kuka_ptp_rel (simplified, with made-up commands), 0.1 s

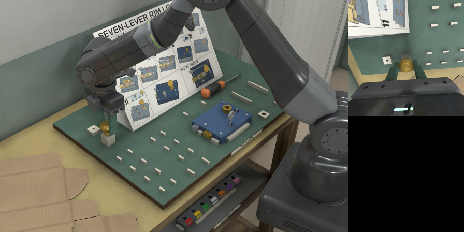R joints -20 51 73 0 56 122, 622 134 900, 0 0 -100, -98 21 0, 40. Torso joints 480. Base. Camera -36 885 1694, 40 -68 -61, -85 -52 2

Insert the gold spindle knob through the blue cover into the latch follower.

PTP_REL {A1 0.01, A2 -0.69, A3 -0.38, A4 -0.05, A5 1.25, A6 0.18}
GRIP(29.9)
